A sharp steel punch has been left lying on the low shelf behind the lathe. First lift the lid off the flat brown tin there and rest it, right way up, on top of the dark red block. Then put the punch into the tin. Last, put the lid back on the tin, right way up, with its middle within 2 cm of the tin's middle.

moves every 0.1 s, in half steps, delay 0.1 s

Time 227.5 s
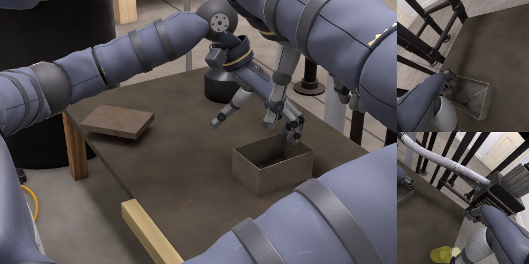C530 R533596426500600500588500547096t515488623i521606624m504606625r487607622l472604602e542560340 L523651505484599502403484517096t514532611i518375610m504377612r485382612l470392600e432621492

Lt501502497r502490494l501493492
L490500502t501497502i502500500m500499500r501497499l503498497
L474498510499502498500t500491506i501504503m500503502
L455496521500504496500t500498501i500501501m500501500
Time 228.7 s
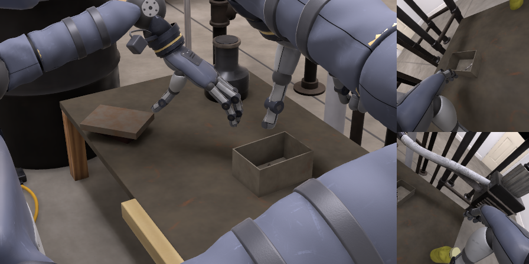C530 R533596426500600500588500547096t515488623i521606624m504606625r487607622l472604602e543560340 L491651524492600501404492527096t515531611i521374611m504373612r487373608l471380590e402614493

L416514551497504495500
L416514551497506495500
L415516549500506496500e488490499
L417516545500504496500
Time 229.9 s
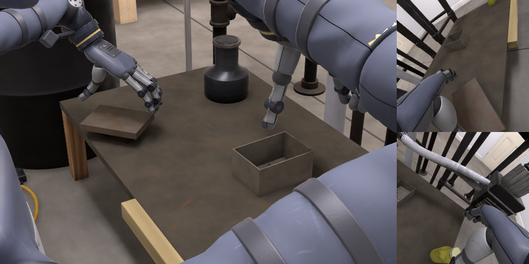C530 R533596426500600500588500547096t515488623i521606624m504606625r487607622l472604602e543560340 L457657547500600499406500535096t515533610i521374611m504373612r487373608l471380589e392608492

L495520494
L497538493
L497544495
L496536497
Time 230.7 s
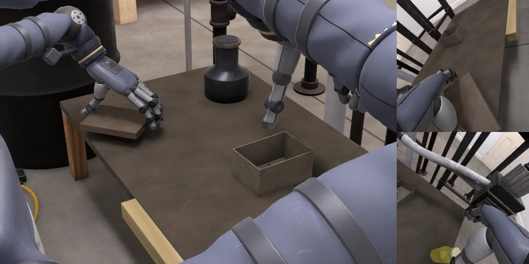C530 R533596426500600500588500547096t515488623i521606624m504606625r487607622l472604602e543560340 L457666546499600499406500535096t515533610i521374611m504373612r487373608l471380589e393611491

hold
Lt500497503i500506505m500505504r500504503l501505505
Lt500490507i500514510m500512509r500511509l501512510
Lt500488508i500514510m500512509r500511509
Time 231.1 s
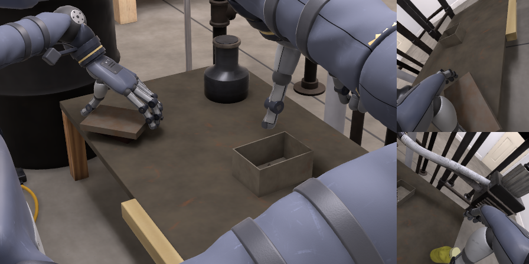C530 R533596426500600500588500547096t515488623i521606624m504606625r487607622l472604602e543560340 L457666546499600499406500535096t515531611i521376613m504376614r487375609l472383592e393611491

Lt500492506i500508505m500512508r500512508l500505504
Lt501504497i500503501m500506503r500506504l499500500
Lt500501499i500509504m500501500r500508504l499501501
Lt500490504i500512505m500502499r500501500
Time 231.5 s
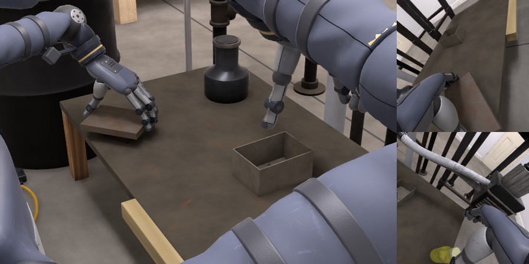C530 R533596426500600500588500547096t515488623i521606624m504606625r487607622l472604602e543560340 L457666546499600499406500535096t515530613i521386620m504387622r487388619l472394601e393611491

Lt500478509i500514505m500505500r500504501
Lt500475510i500514504m500507501
L497504495t500475509i500517506m500508503l500501501
L497504495t499476508i499519507m500509503r501504501l500502501
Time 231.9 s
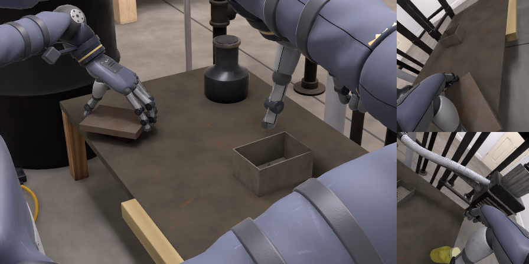C530 R533596426500600500588500547096t515488623i521606624m504606625r487607622l472604602e543560340 L457665547499600500406499535096t516525617i521387620m504388621r487388619l472395602e393611491

L497494495t499476507
L497484495t498477507i499519507
L497472495t498481506i500517506m500507502r500503501
L496470495t497486504i500514505m501507501
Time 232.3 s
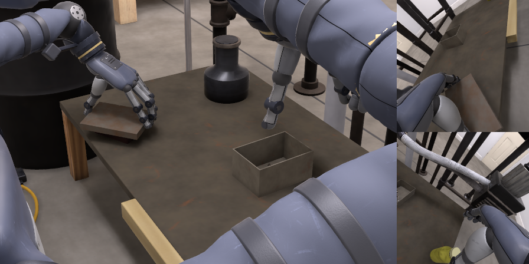C530 R533596426500600500588500547096t515488623i521606624m504606625r487607622l472604602e543560340 L457662546500600499406500535096t515519619i521393624m504390623r488389619l472397603e392610491

L496484495t500491503i500511503m500506502r499500500
L496496495t501498500i500494497m500499500r500498500l500495497
Lt501507499i501484494m500495499
Lm500495499
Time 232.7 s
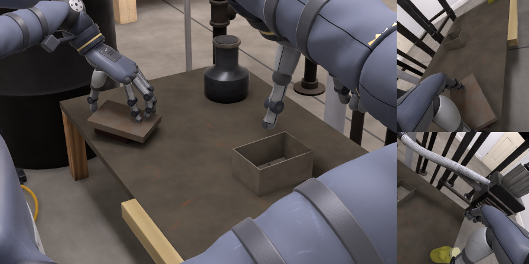C530 R533596426500600500588500547096t515488623i521606624m504606625r487607622l472604602e543560340 L457659547499600499406500535096t515509622i521402626m504393624r487389619l472393600e392609491

Li501486495
hold
R499502498 Li500496498m500499500
Lt500507496i500489493m500491494r500491494l500492493
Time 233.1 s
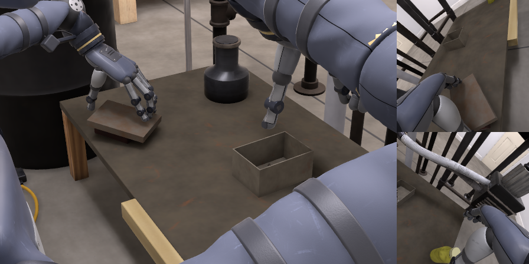C530 R533596426500600500588500547096t515488623i521606624m504606625r487607622l472604602e543560340 L457659547499600499406500535096t515516621i521390623m504390623r488389619l472392600e392609491

Lt502515491i500484488m500487490r500487491l499488490
Lt500515491
Lt499510492i500494493m500491493r500491493l499492492
Lt499504496i500496496
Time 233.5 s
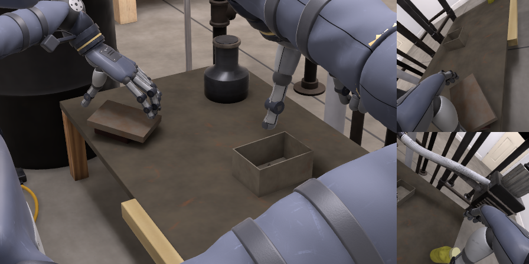C530 R533596426500600500588500547096t515488623i521606624m504606625r487607622l472604602e543560340 L457659547499600499406500535096t516530613i521376613m504378614r487377611l471381590e392609491

hold
L501502493504500503500
L509502491506500508500
L516506488510500513500
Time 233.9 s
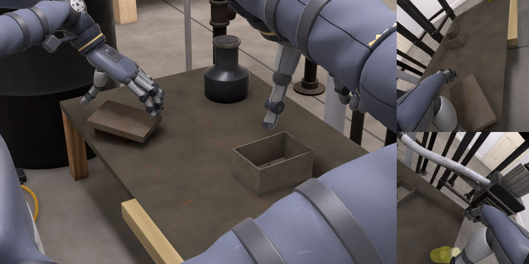C530 R533596426500600500588500547096t515488623i521606624m504606625r487607622l472604602e543560340 L458660546498600501406497535096t515532610i521374611m504374612r487373608l470378587e392609491

L520512486512502516500
L511522490509502514500
L500530496504500505500
L495526498
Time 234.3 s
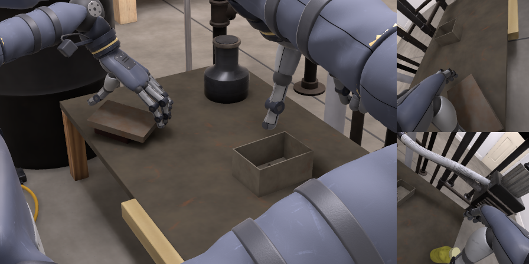C530 R533596426500600500588500547096t515488623i521606624m504606625r487607622l472604602e543560340 L461664545488599508407486535096t515532610i521374611m504374612r487373608l470378587e394610492

hold
hold
hold
L496502495t500499501i500502502m500501501r500502501l501502502
L496504495t500492506i500511508m500509508r500510508l502509509
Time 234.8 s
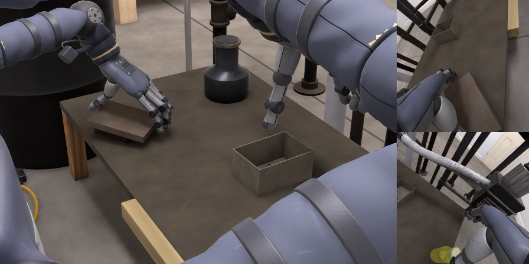C530 R533596426500600500588500547096t515488623i521606624m504606625r487607622l472604602e543560340 L461665545488599508407486535096t515532611i521374611m504374612r487373608l470378587e394611492

Lt500488508i500513509m500511509r500512509l501510510
Lt500490507i500513509m500512509r500512508l501510509
Lt500499500i500502500m500500498r500504503l500504503
Lt500493503i499506501m500499497
